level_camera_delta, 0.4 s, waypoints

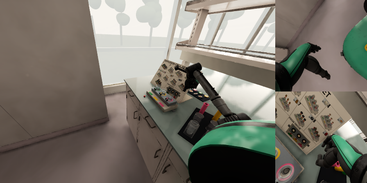R 388 353 592, -1 100 0, 72 1 70, 17, tips 17 24 106, 17 70 108, 6 43 74, -10 40 66, -21 39 60. L -311 925 -182, -7 98 -20, 47 -14 -87, 96, tips 15 12 123, 21 -106 124, 4 -106 125, -13 -107 122, -28 -104 102. Base. Head -32 28. Camera 1343, 3 54 84, 100 -5 0

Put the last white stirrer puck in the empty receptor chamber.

R501500500500500502501t499500500i500500500m500500499r500500500l500500500 L500499500 B498495417 E501500
